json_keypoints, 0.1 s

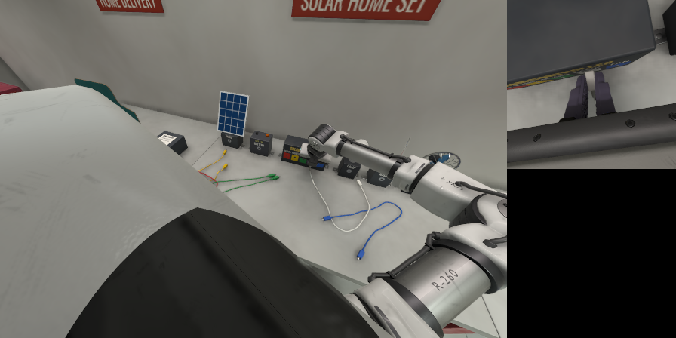R 784 237 51, 44 18 -88, 36 -93 -1, 11. Base. Camera 229 55 547, 51 48 -71, 69 -73 0
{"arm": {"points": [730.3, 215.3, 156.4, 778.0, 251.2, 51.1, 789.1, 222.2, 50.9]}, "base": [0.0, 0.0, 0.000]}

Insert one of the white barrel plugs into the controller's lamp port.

{"arm": {"points": [737.8, 218.3, 155.1, 789.4, 249.8, 50.9, 796.7, 230.7, 50.8]}}
